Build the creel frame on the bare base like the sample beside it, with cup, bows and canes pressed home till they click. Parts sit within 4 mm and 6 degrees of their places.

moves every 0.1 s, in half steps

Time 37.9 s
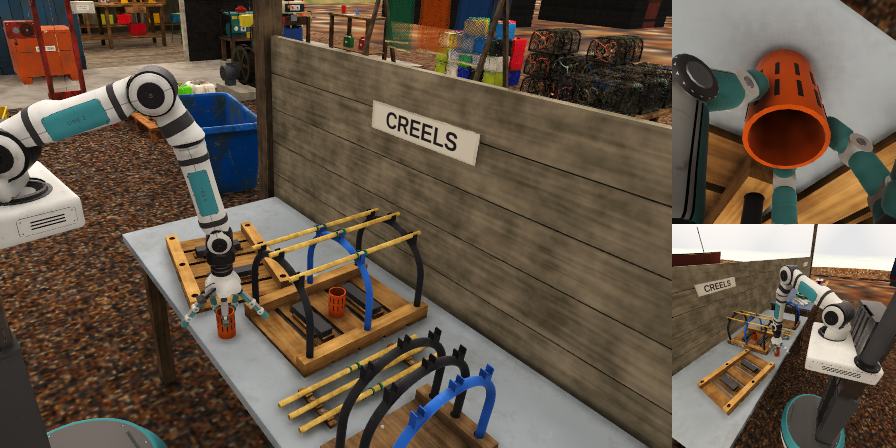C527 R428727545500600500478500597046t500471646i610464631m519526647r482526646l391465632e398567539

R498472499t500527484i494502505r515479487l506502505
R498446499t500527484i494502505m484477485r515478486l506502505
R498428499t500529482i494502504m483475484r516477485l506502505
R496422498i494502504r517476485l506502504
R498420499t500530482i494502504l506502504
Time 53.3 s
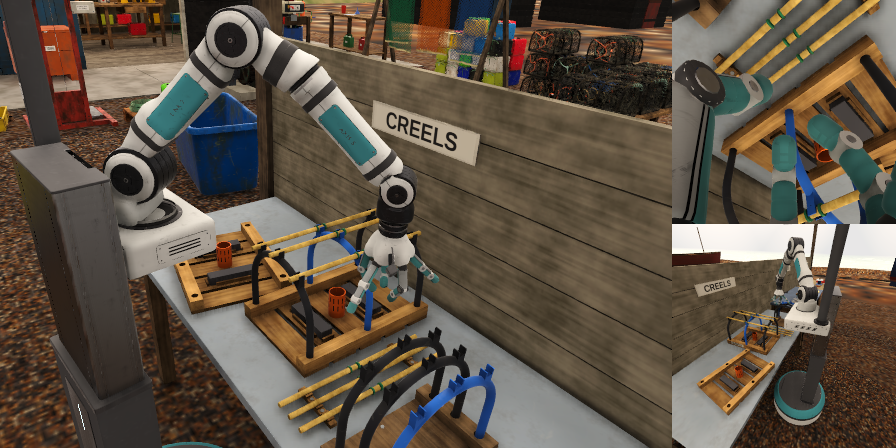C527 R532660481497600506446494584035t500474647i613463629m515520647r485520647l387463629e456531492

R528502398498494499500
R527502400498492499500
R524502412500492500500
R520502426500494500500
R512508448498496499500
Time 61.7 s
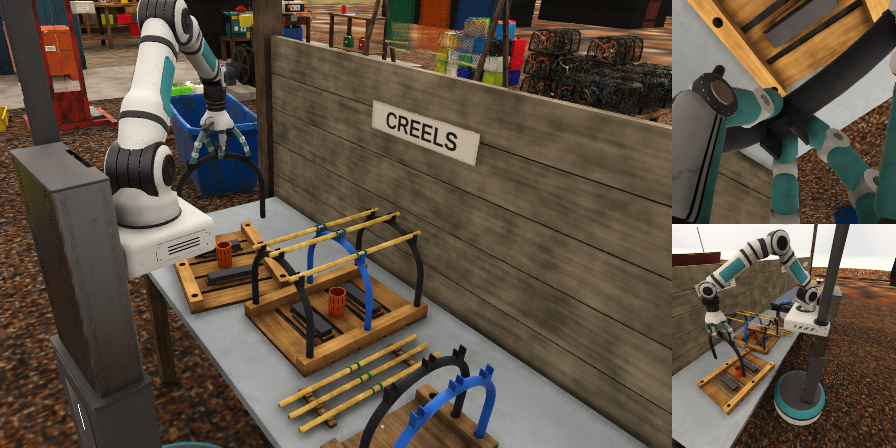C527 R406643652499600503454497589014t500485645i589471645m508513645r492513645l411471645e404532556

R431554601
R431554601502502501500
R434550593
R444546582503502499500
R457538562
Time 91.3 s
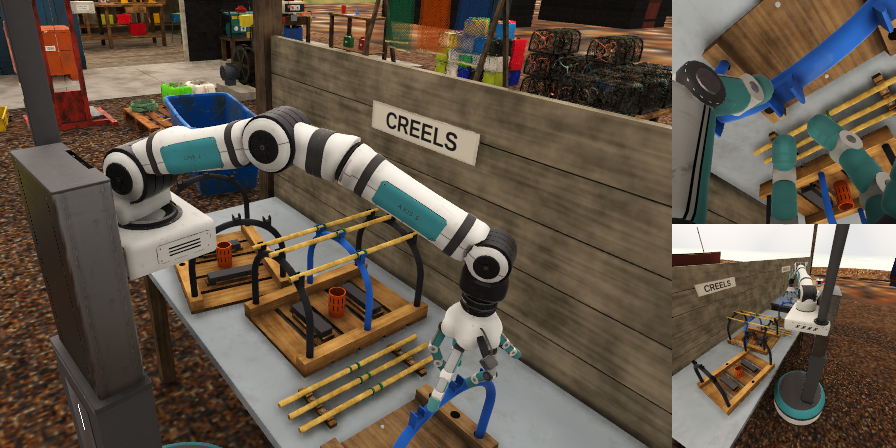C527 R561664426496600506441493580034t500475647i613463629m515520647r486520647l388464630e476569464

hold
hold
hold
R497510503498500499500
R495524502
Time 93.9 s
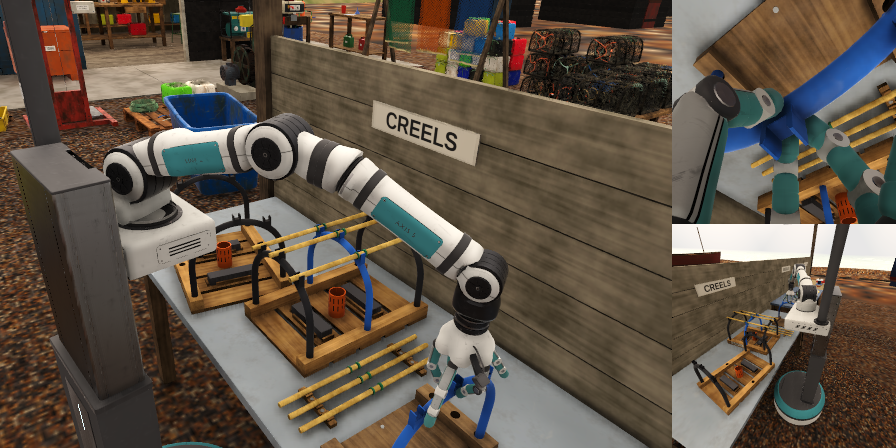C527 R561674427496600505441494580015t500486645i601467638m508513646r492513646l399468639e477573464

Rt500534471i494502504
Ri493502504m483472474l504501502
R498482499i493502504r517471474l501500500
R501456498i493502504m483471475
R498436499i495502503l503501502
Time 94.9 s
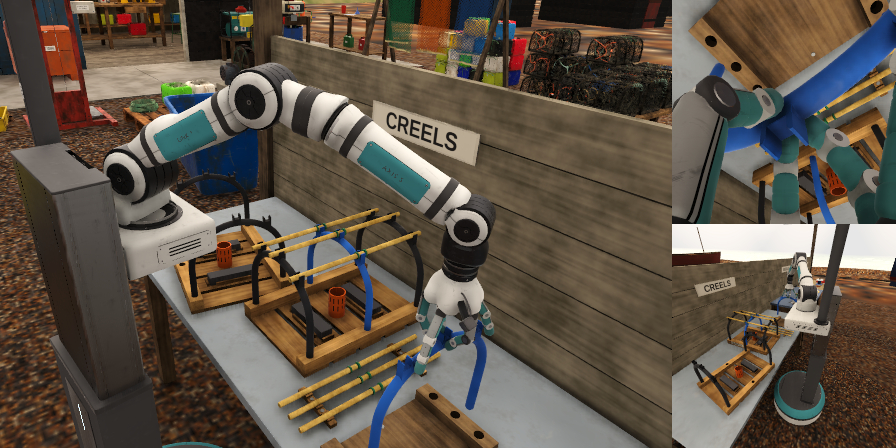C527 R553652439496600504442494581014t500486645i590471645m508513646r492513646l407470644e469552470

R428440597
R427440601500502500500
R427440601500504500500
R425440600
R426440598
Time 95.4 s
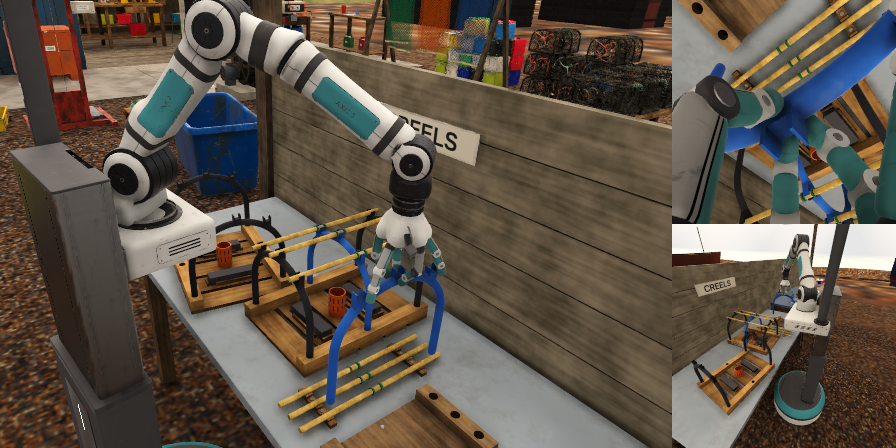C527 R532636466497600504444496582014t500486645i590471645m508513646r492513646l408470644e450527486

R428440599502502501500
R427440601499504502500r515470474
R427440601
R429440600502502501500
R429440600502502501500
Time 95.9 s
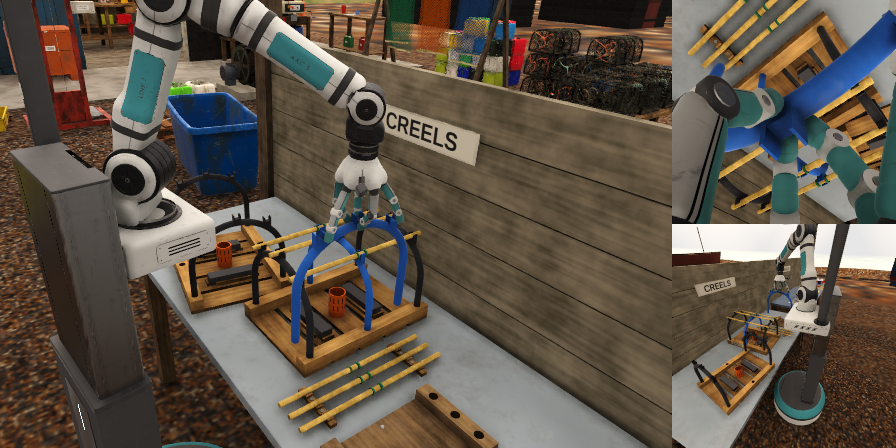C527 R513620494498600503446496584014t500485645i590471645m508513646r492513646l408470644e425514497

R428440599502502501500m485470474
R428440599502504501500
R429440600
R429440602501502503500
R429446602501502503500
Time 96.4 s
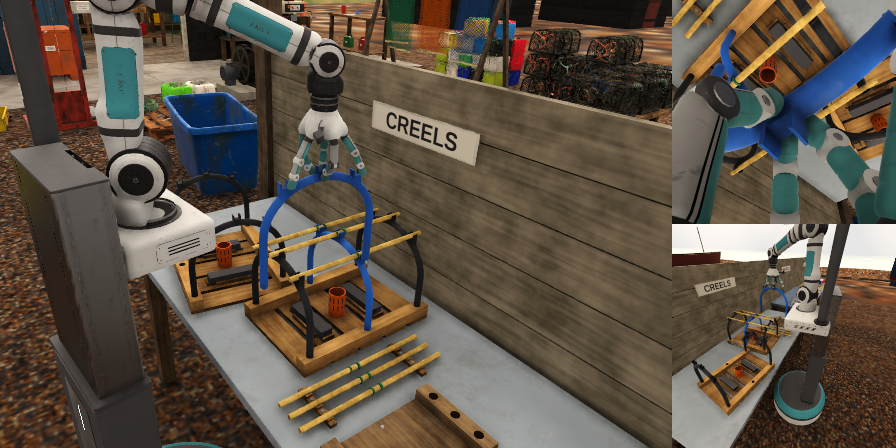C527 R492605522498600503448497585014t500485645i590471645m508513646r492513646l408470644e401511500

R427456605502502501500
R425464605502502501500
R425468605501504503500
R427476605
R429492606502502501500
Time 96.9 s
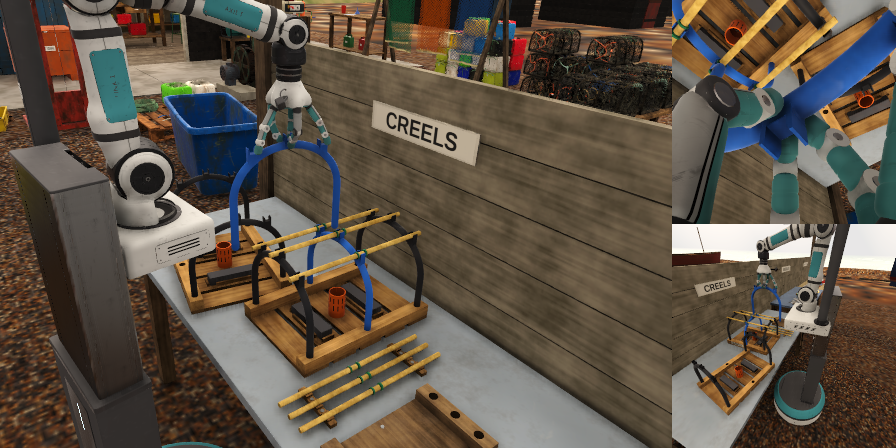C527 R471597551498600502450497587014t500485645i590471645m508513646r492513646l408470644e391511494

R427504605502502501500
R425510609502502501500t500534470m486470475r514470474
R424512611502504501500
R424512613
R422512612501502503500
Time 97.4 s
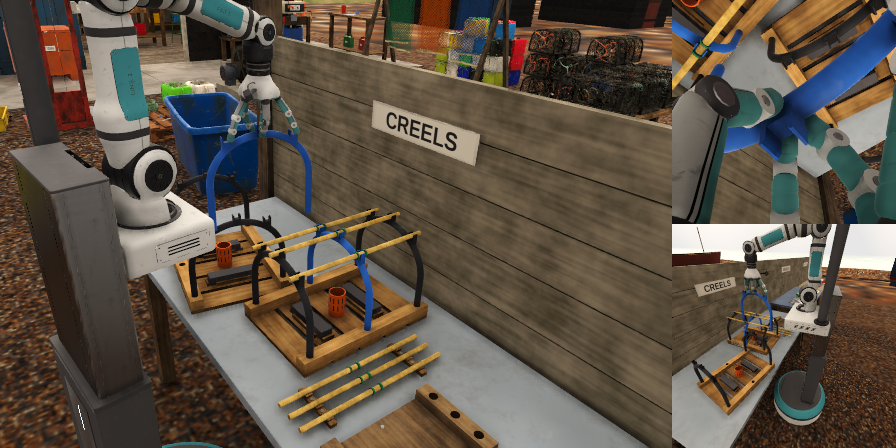C527 R450601581499600502452498588014t500485645i590471645m509513646r492513646l408470644e398511496

R423512610501502503500
R428512604502504501500
R434510593
R445520580502502501500
R455540567
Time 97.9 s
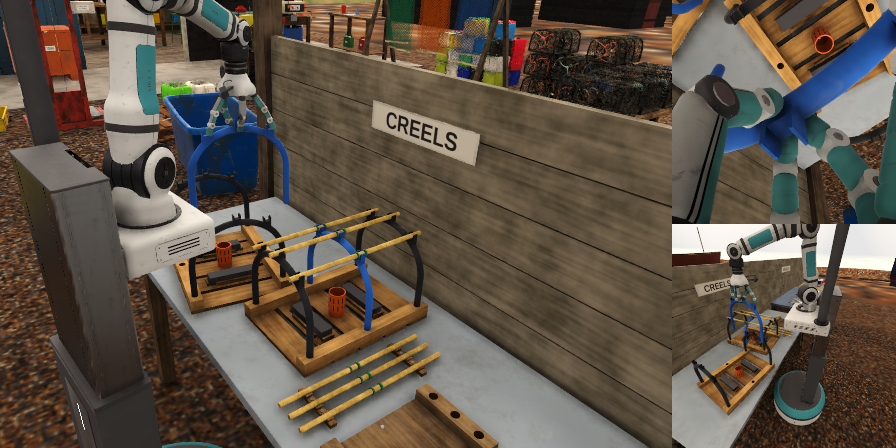C527 R432606607499600501455498589014t500485645i590471645m509513646r492513645l408470644e404512511

R458566560
R455588561502502501500m486470475r513470475
R455604563
R457610562
R458612560502502501500
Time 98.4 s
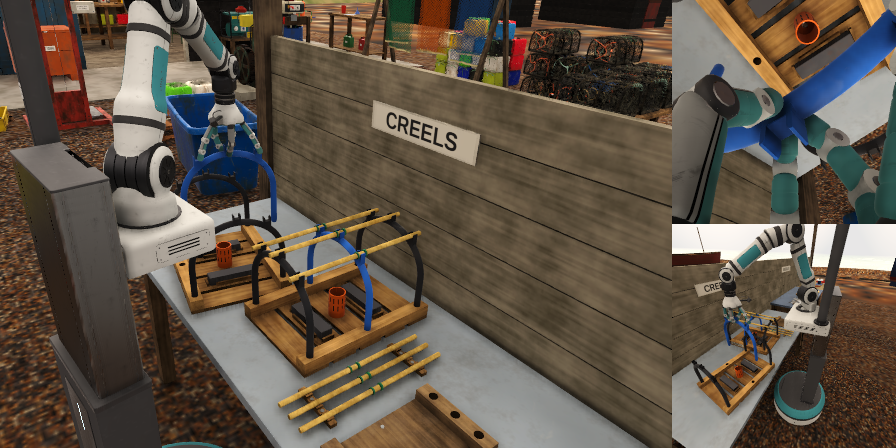C527 R419633624499600501456498590014t500485645i590471645m509513646r492513646l408470644e406518533

R457612557
R460606555
R465592548
R473574536502502501500
R482554521
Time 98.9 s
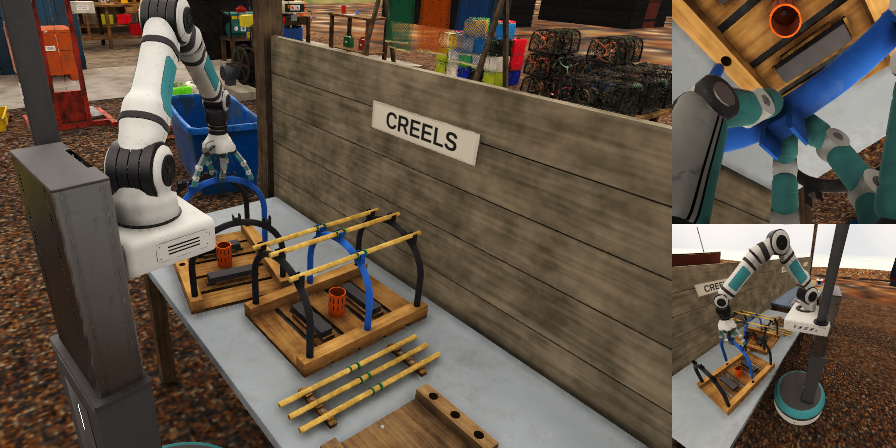C527 R410659637498600501457498590014t500485645i590471645m509513646r492513645l408470644e405531556

R491532509t500535470m487470475
hold
R499500497501500498500
hold
hold
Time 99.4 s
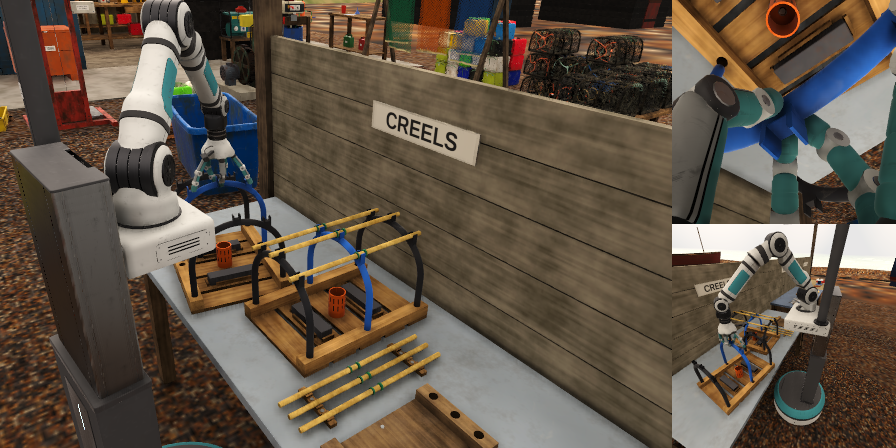C527 R409662638499600502457498590014t500485645i590471645m509513646r492513646l408470644e404534559

R499500493
R496502489500498500500
R496504489t500534471m488469476r512470476
R498504495
R502504496
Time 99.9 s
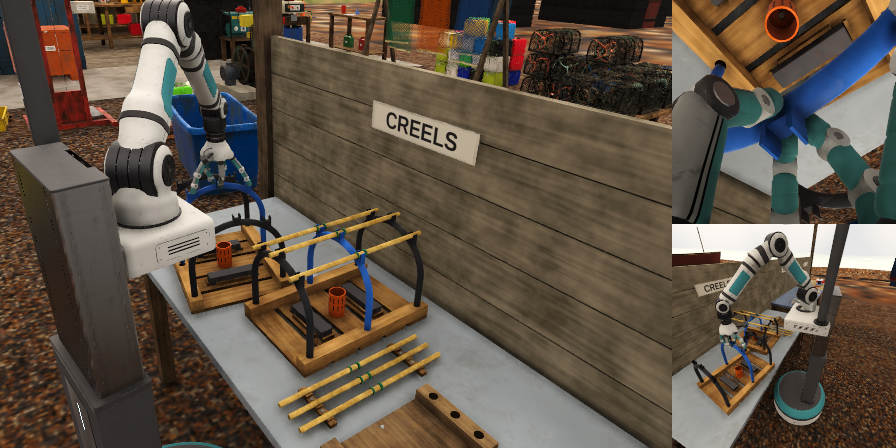C527 R409664637499600501456498590014t500485645i590471645m509513646r492513645l408470644e404534559

R501506498
R500508496
R499510497501500498500
R499510497
R500508496
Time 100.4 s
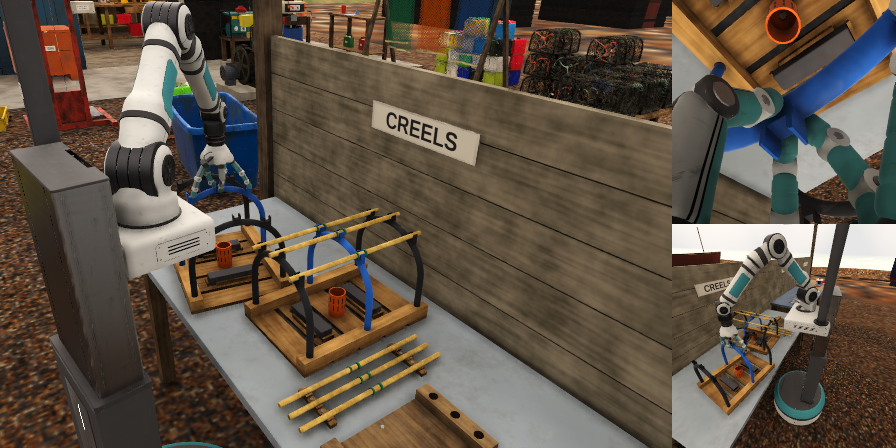C527 R409667637500600501456499590014t500485645i590471645m509513646r492513646l408470644e404535560

hold
R502498496
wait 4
R500496496
R501496494
Rr511469476
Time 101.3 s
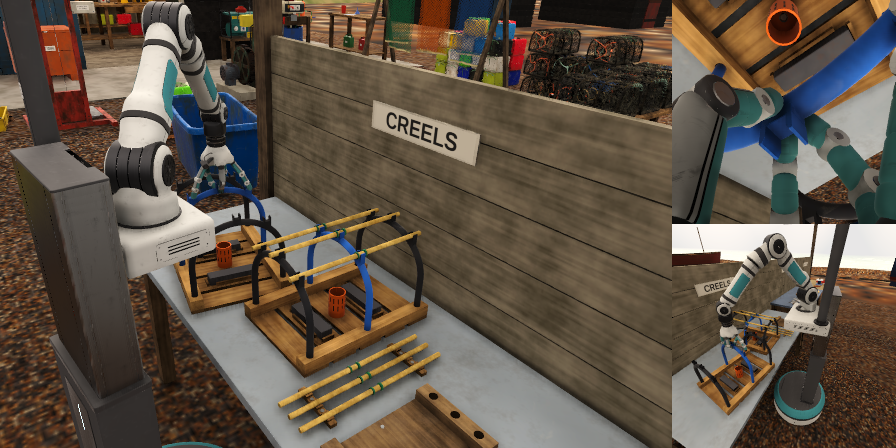C527 R409667636500600501456499590014t500485645i590471645m509513646r492513645l408470644e404535560

hold
hold
R501504498
R501512498
R500516496
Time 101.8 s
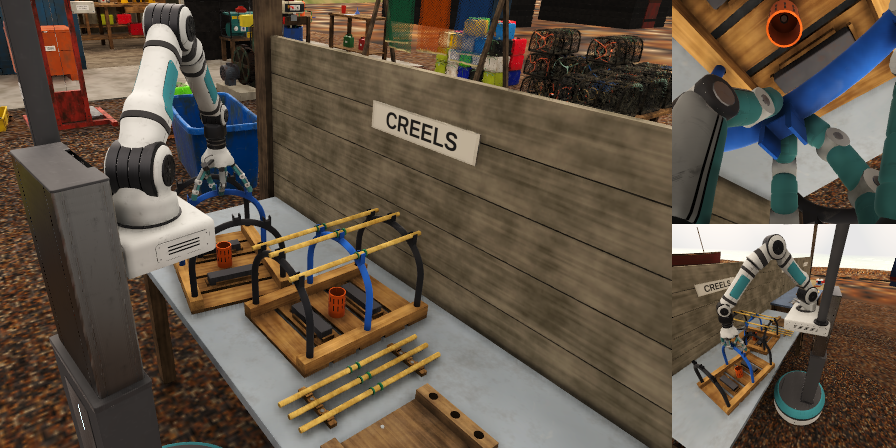C527 R409669636500600501456499590014t500485645i590471645m509513646r491512646l408470644e404536561

R500518496
R500522496
R499524497
R501522498
R500524496
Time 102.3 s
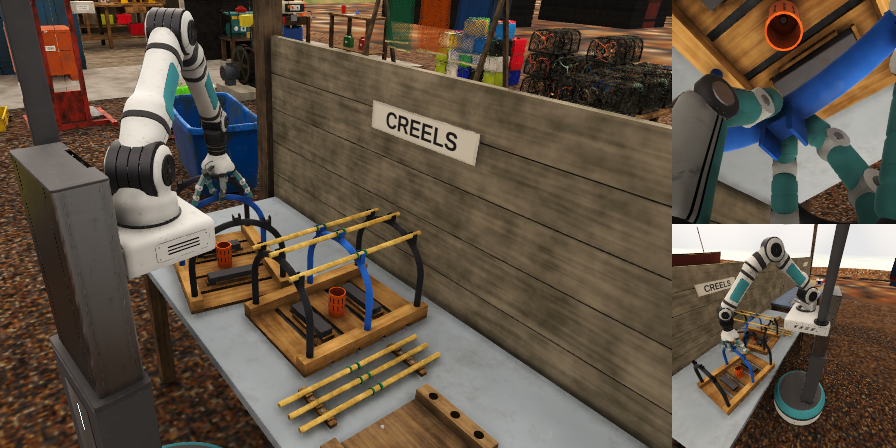C527 R409674637500600502456498590014t500485645i590471645m509513646r492513645l408470644e405539564

R501532494t500535470m481473475r519473475
R502536495
hold
R502532496
R502518496
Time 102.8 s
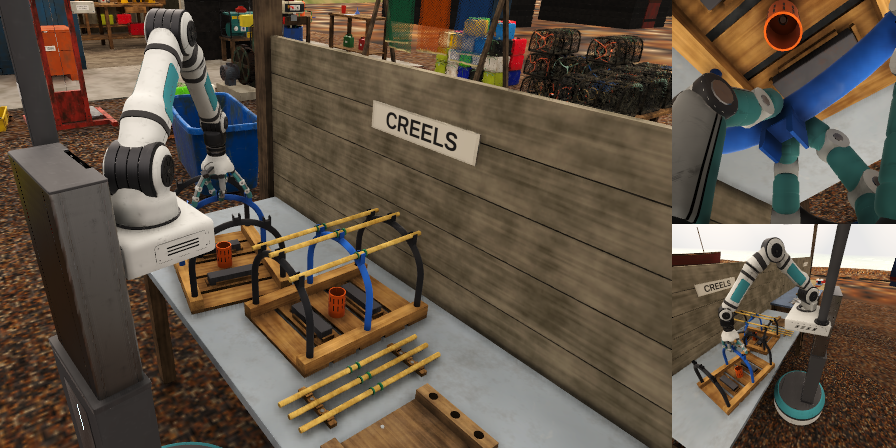C527 R409674637500600503456498590014t500485645i590471645m508513645r493513645l408470644e404539564

R502504496
R503496497
R504492495
R502490496
R502492496
hold
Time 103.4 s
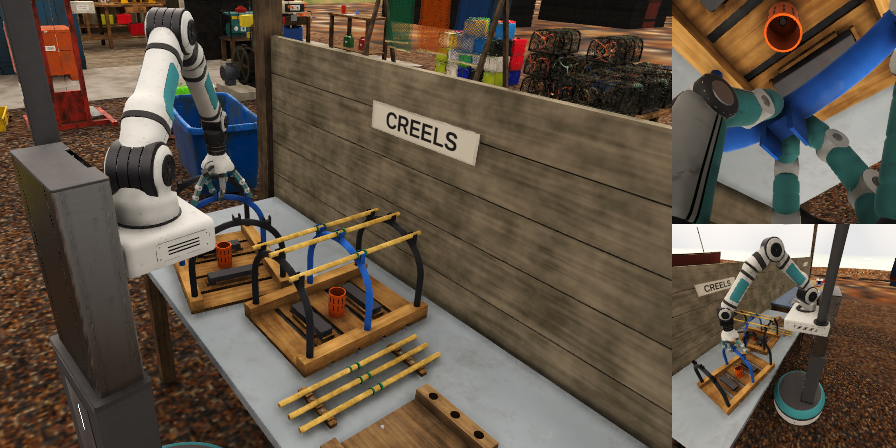C527 R409674637500600502456498590014t500486645i590471645m508513645r493513645l408470644e404538563

hold
hold
R500496496
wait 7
R501494498t500525482m487479484r513479484
R503492499t500508496m496493496r504493496
Rt500499500m500501500r500501500
R502490496
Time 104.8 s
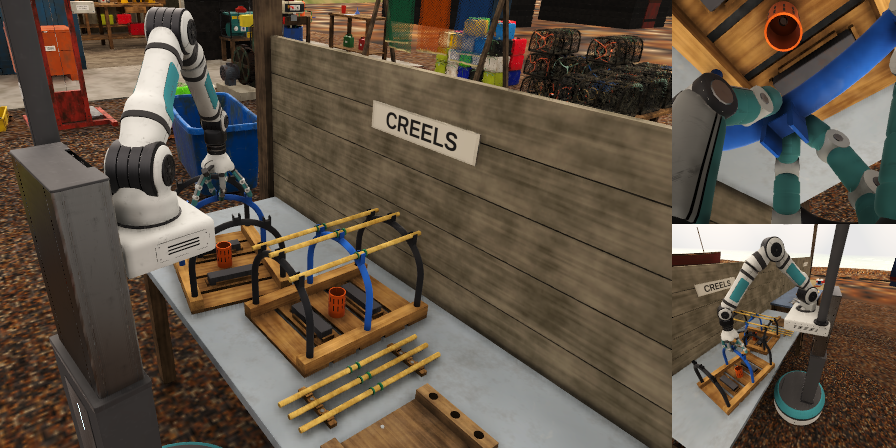C527 R409673637500600502456499590017t500483645i590471645m508515646r493515646l408470644e405538563

R502468496t500500499m500500499r499500500
R501446494m501500500r499500500
R502438490t500497500m502502500r498502500
R508444486t500498500r498502499
R527466468t500497501i511497494m503503500r497503500l491497494
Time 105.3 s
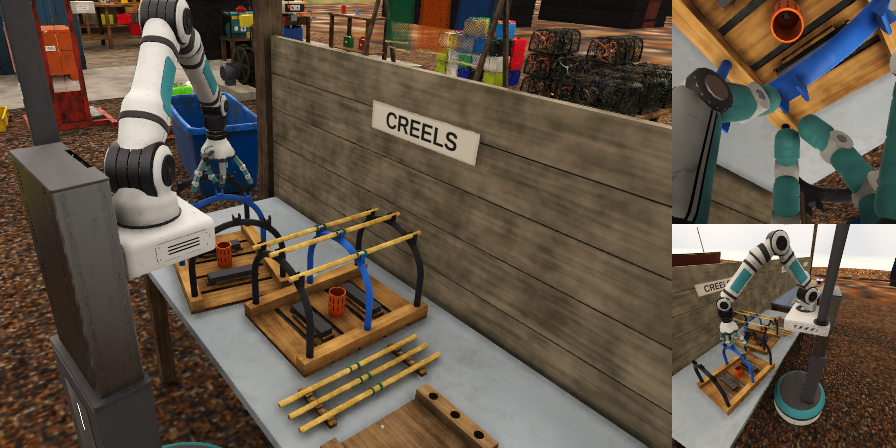C527 R411660634500600502456498590021t500482645i590471645m510516646r491516645l408470644e405532556

R547486449500498500500t500497502i513496492m503502501r497502501l487496492
R567496429500496500500t500497501i513496492r497501501l487496491
R579498415498496499500t500497501i512496491m502501501l489496491
R584498410498496499500i511496491l492497493
R582496409r499501500l493498494
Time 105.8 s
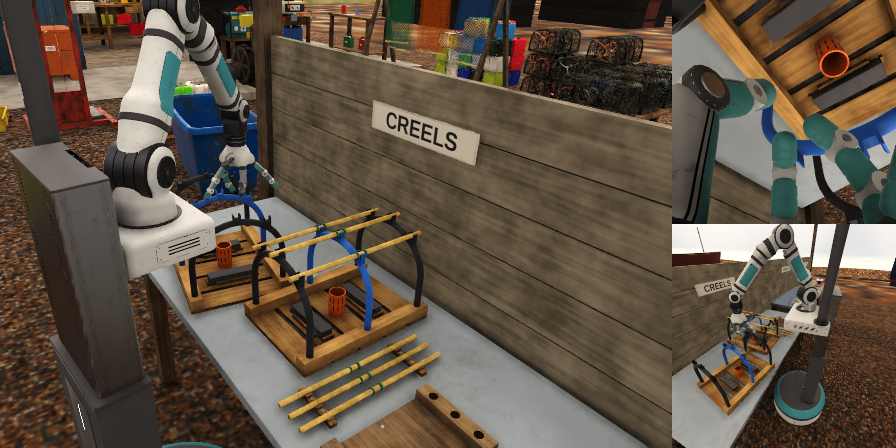C527 R431659614500600501453499588028t500478646i609465632m513518647r488518646l391464632e412524545

R581498411500496500500i505498496
R582498409498496499500
R584498410498496499500
R583498412
R583498412498498499500
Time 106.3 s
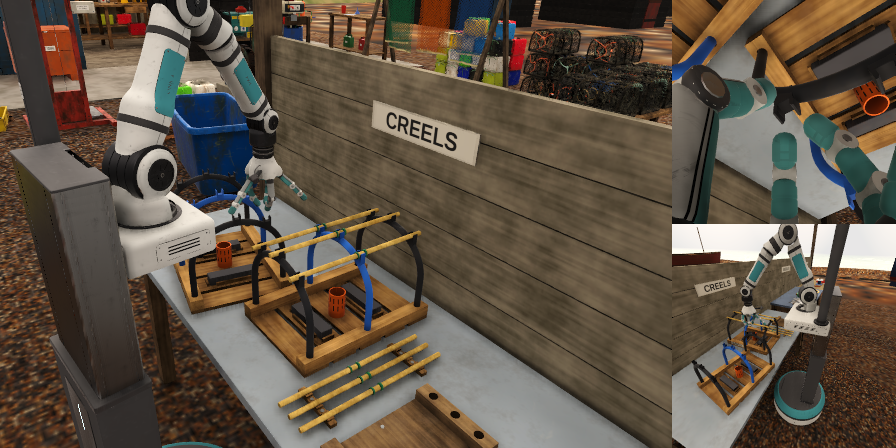C527 R454659589499600501450498587029t500478647i613463629m513518647r487518646l388464630e419520533

R584498410499496497500
R582498409499496497500
R583498412498496499500
R584500410498496499500
R584500410
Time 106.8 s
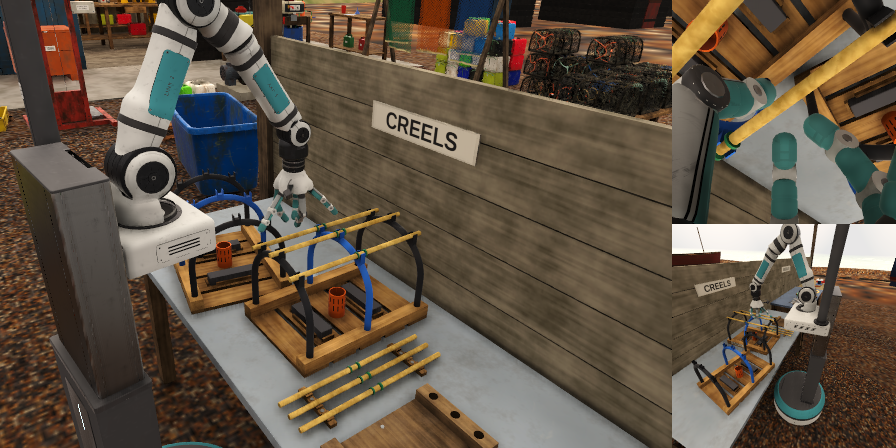C527 R477659565499600501447499585029t500478647i613463629m513518647r487518646l388464630e427518523

R584502410499496497500
R583506412
R580510413498496499500
R578512419
R566514431498498499500
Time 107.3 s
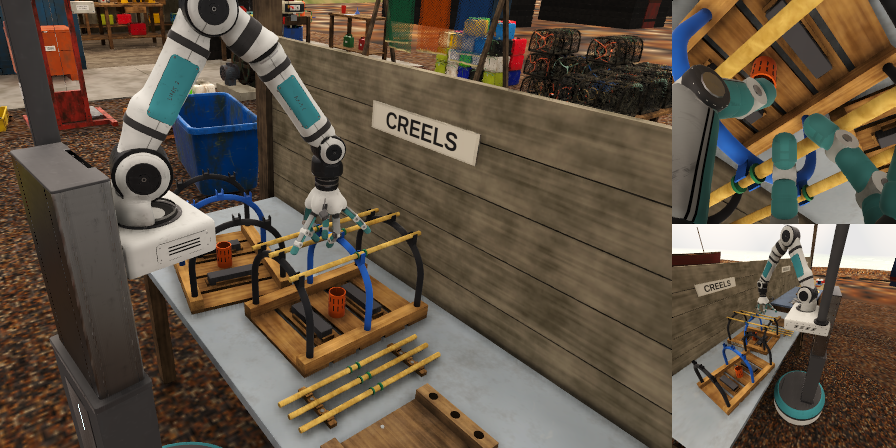C527 R499662542499600501444499583029t500478647i613463629m513518647r487518646l388464630e438521516

R551514444499498497500
R546514450499498497500
R549518449498498499500
R557530440498498499500
R562538434499498497500
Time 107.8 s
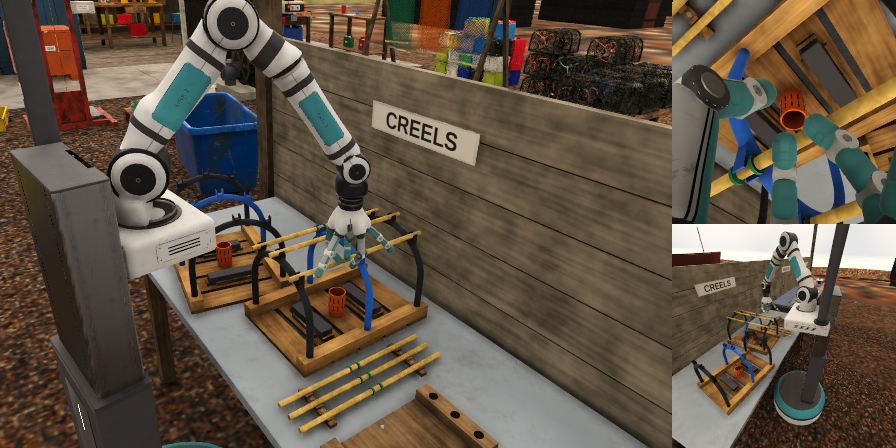C527 R514669526500600500442500582029t500478647i613463629m513518647r487518646l388464630e449527512

R552542442501498498500
R537542455500498500500
R529546465498498499500
R526550470
R521550477
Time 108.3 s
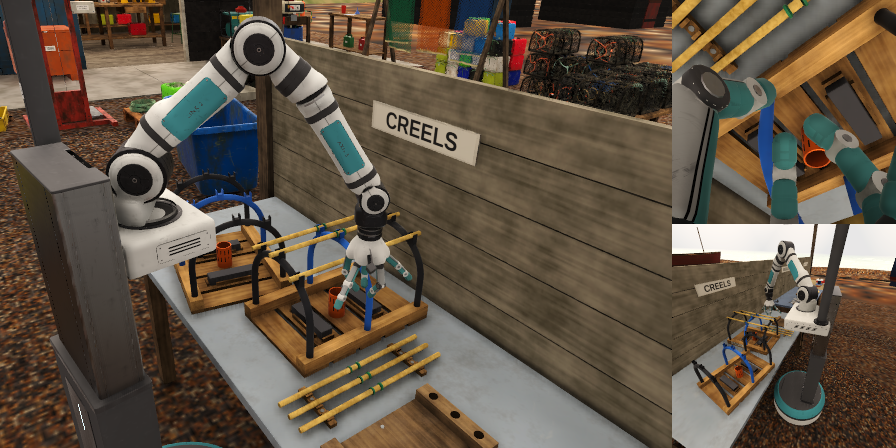C527 R524682515499600500441500581029t500478647i613463629m513518647r487518646l388464630e463537508

R514552482
R508570488
R502592495
R501608498
R500614500
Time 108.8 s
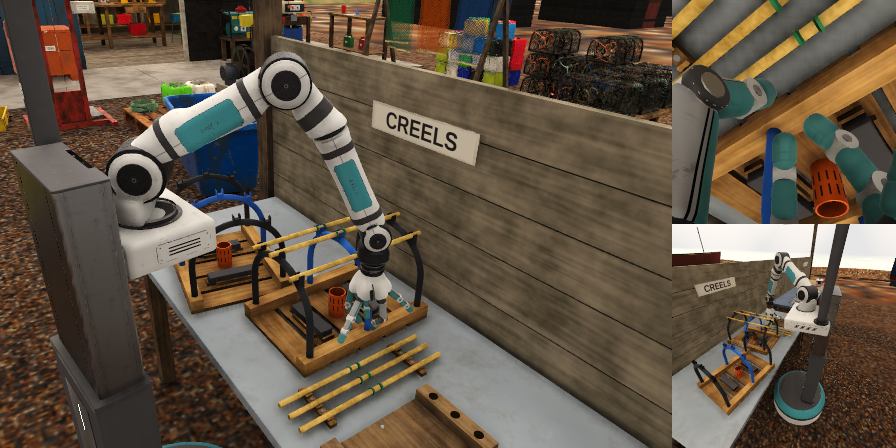C527 R527707513499600500441500581029t500478647i613463629m513518647r487518646l388464630e475553508

R498610499
R496596498
R496572498
R498548499
R498524499
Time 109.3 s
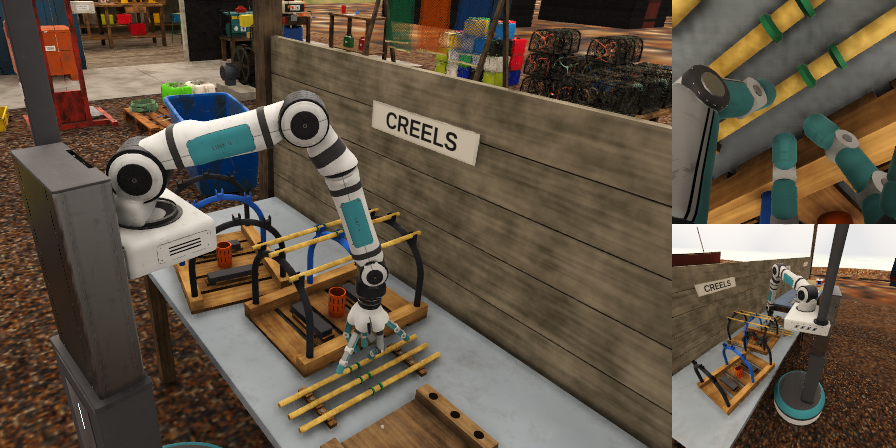C527 R526728513499600500441500581029t500478647i613463629m513518647r487518646l388464630e484572508

hold
hold
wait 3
R499498502
R498498504
hold
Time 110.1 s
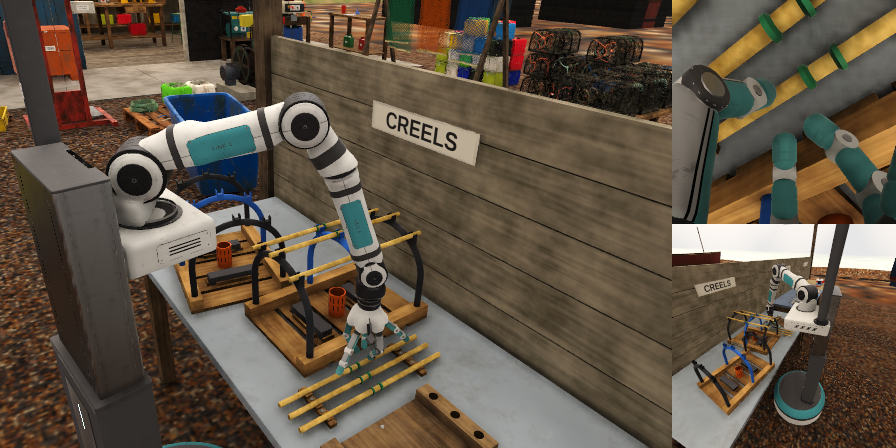C527 R526729513500600500441500581029t500478647i613463629m513518647r487518646l388464630e484573509

hold
hold
R496510498500498500500
R496522500
R497528501
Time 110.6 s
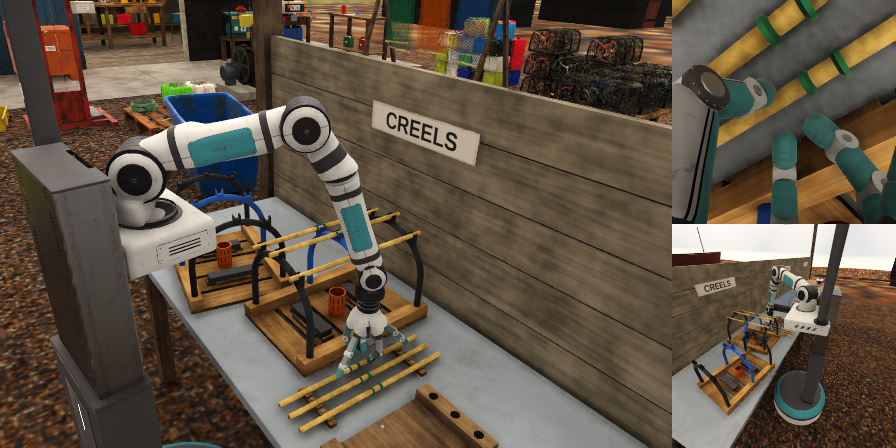C527 R526732514500600500440500580029t500478647i613463629m513518647r487518646l388464630e485575509

R497530501501500498500
R498526499
R496522498
hold
R497502501
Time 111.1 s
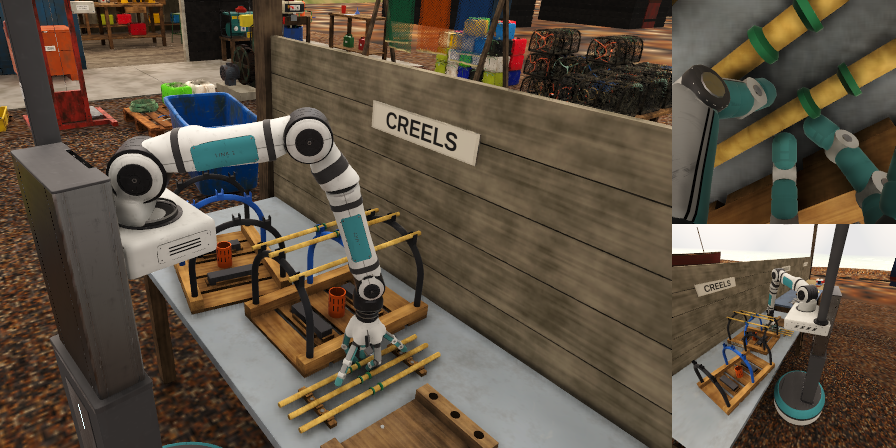C527 R526738514500600500440500580029t500478647i613463629m513518647r487518646l388464630e487581509

hold
R498498499
Rt500502500m499498500r500499500
Rt500505500m497496500r502497500
Rm497496500
Rt500505500m497495500r502497500
Rt500505500m497495500r502496500
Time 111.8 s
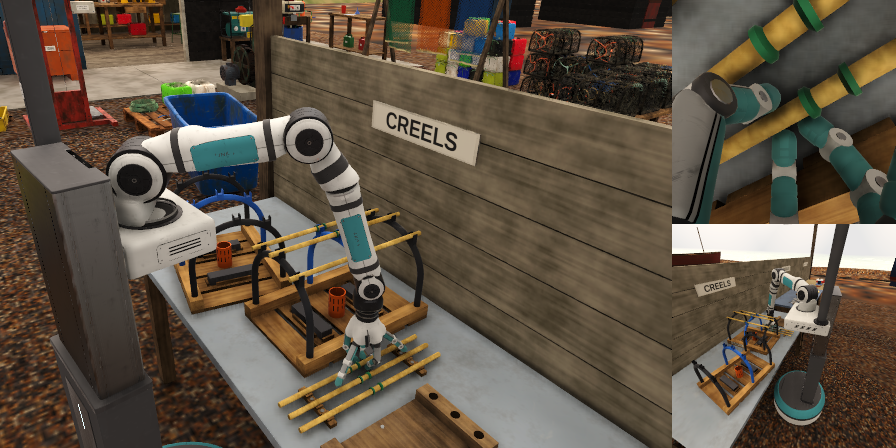C527 R526738514500600500440500580020t500483647i613463629m510514647r489516646l388464630e487581509

Rt500505500m497495499r502496500
Rm498497499r503496500
Rt500500499m500499499r503496500
Rt500503499m499498499r501500500
Rt500510495i499500501m495492495r503495496l502501502
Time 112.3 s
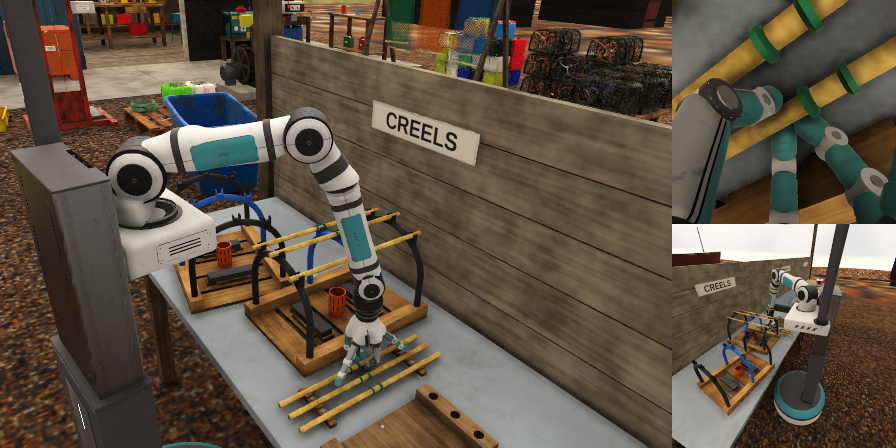C527 R526738514500600500440500580014t500485647i613463629m509512647r491512647l388464630e487581509

Rt500517491i496501504m491487492r506490493l506502505
Rt500520487i494502506m489484489r509486490
R498494499i493502506l506502505
R498472499i493503506m491484490l506502505
R498446499i494502505l506502504
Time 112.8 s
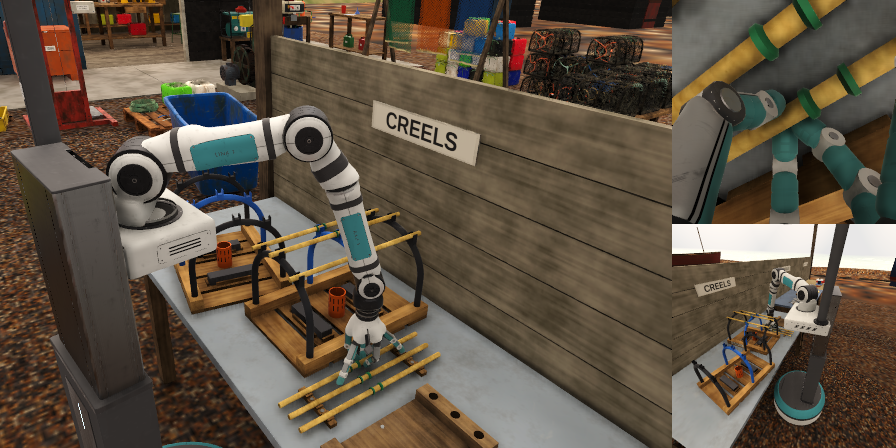C527 R526736514500600500440500580010t500488646i604466637m507512647r492512646l395466636e486579509

R498428499l506502504
R497420501i497501502m492484489r507487491l507502504
R497416501l507502504
R498414499l507502504
R497404501i498501501l506502503
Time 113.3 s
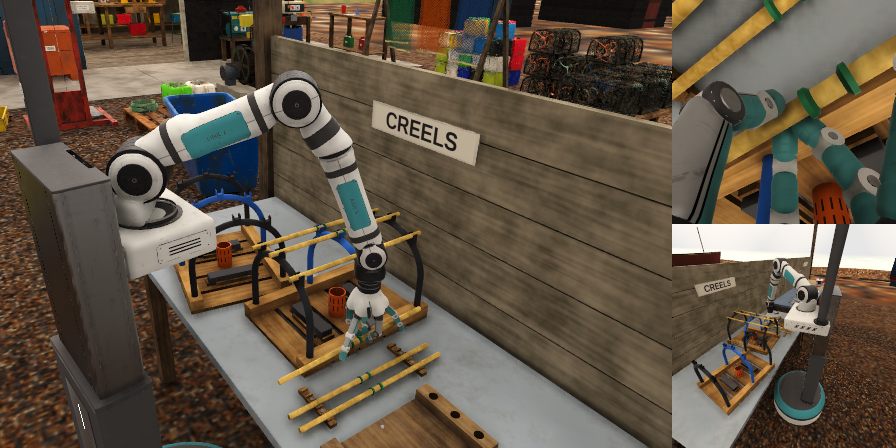C527 R526714514501600500440500580010t500487646i600468640m507511647r493511645l405469642e479560508

R497394503499498502500i497501502l506502503
R493390506
R489392510500496500500i497501502m493483489r506486491
R486402516
R485416519500494500500
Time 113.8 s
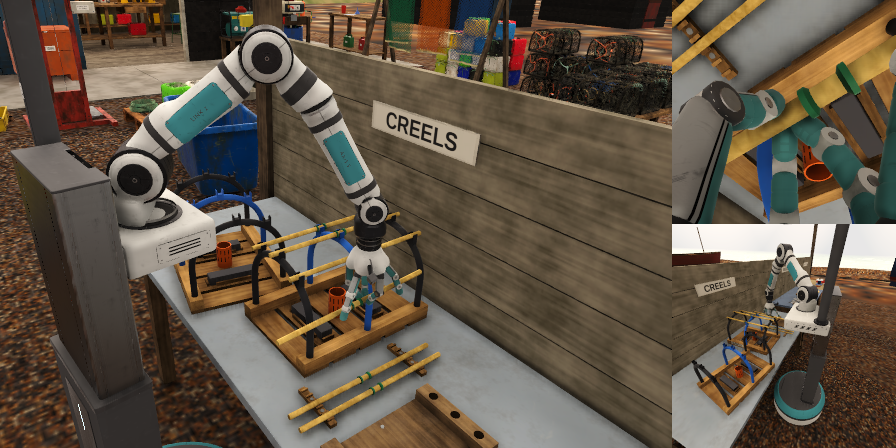C527 R524685516501600500439501579010t500487646i596469642m507511646r492511645l411471645e465539508

R484436521499492502500
R479450528501492503500
R466452546500488500500
R454448560500482500500
R449454565500480500500
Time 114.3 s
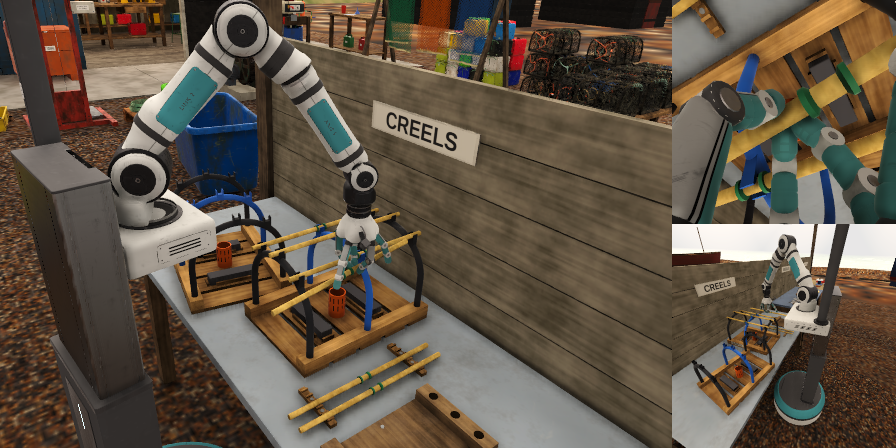C527 R516669527501600500430501571010t500487646i595469643m507511646r492511645l411471645e452529512

R452466564499482502500
R458478556499484502500m494483489r505486492
R463482549500486500500
R456482559500484500500
R445482574500478500500
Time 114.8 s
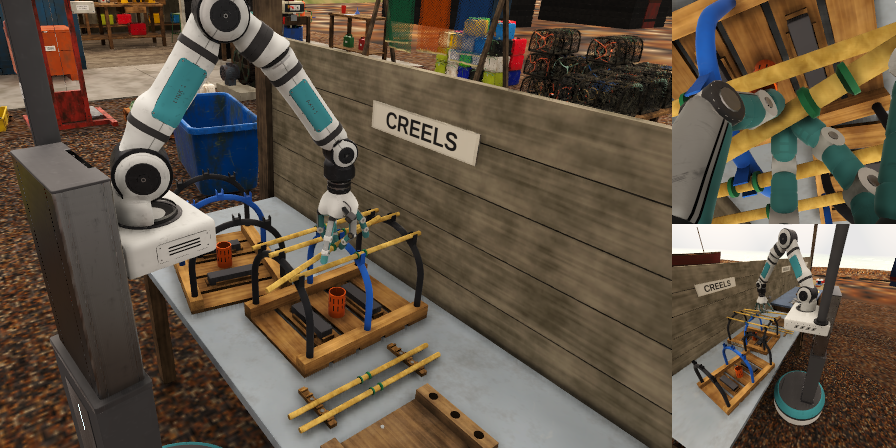C527 R504663544501600499419502559010t500487647i595469643m507511646r492511645l411471645e442523518

R439482582500476500500
R436486585499476502500
R437490583501476503500m495482490
R442492577502478501500
R452494564500482500500
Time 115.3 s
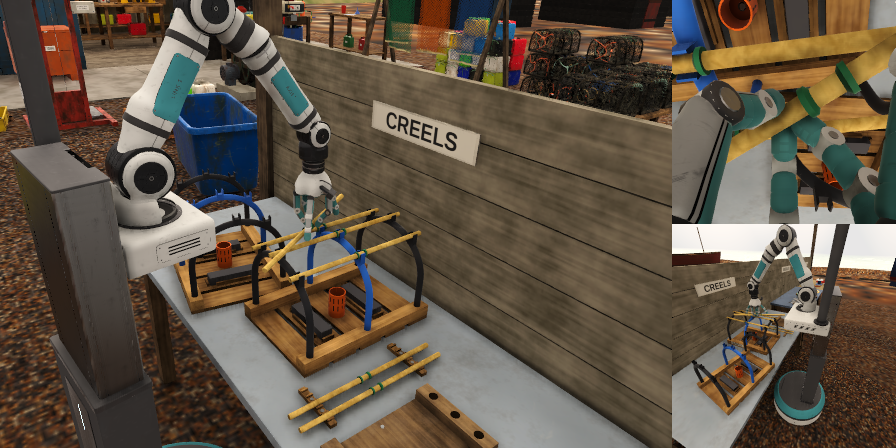C527 R487660568501600498408502539010t500487647i595469643m507511647r492511645l411471645e433521526

R461496553500484500500
R460498555502482501500
R452500564501480503500
R444500576499478502500
R439500582500476500500
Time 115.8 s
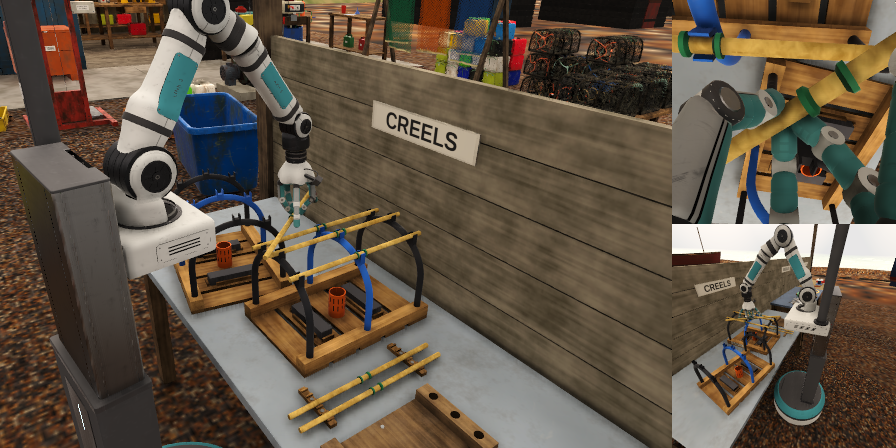C527 R474660586501600497402502521010t500487647i595469643m507511647r492511645l411471645e429523534

R436502585500476500500
R436504585499476502500
R438504586501474503500
R438506586502474501500m495482489r504486492
R437508583500476500500
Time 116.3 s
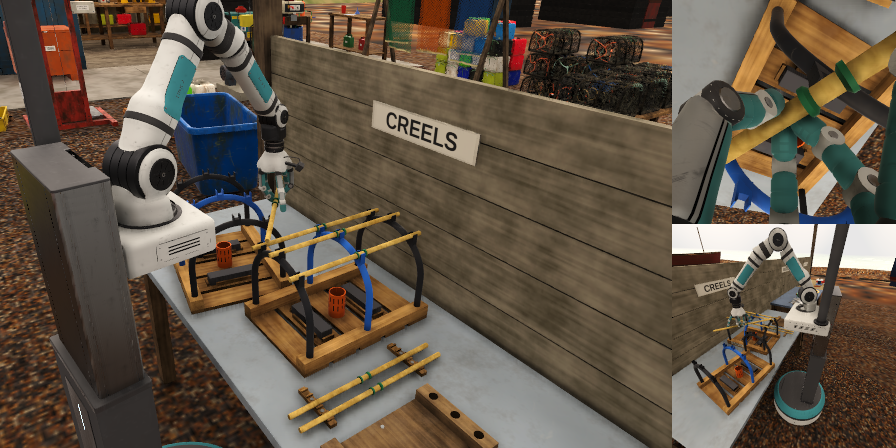C527 R457661611502600497400502497010t500487647i595469643m507510647r492511645l411471645e423528547

R437508583499476502500
R438508586501474503500
R438510586502474501500
R438510584500476500500
R438508584499476502500
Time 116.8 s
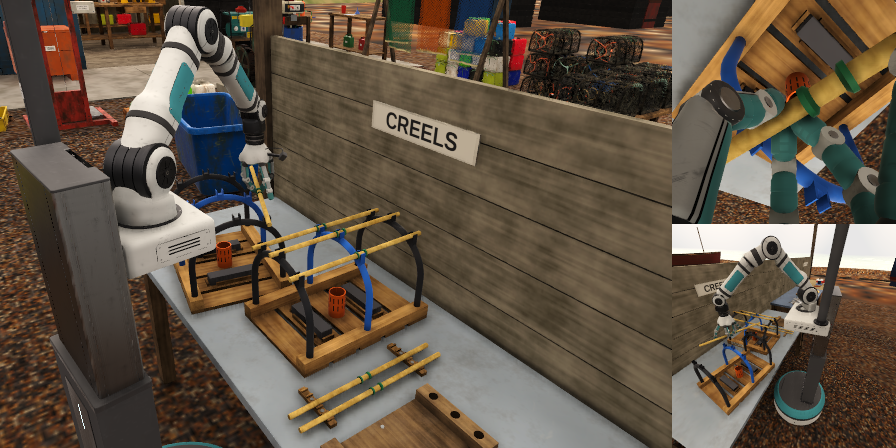C527 R439665636502600496404501473010t500487647i595469643m507510646r492511645l411471645e417538561

R440508581499476502500
R446508572502478501500m496482489r503486492
R459508552502484501500
R475508531502490501500
R490506513502496501500
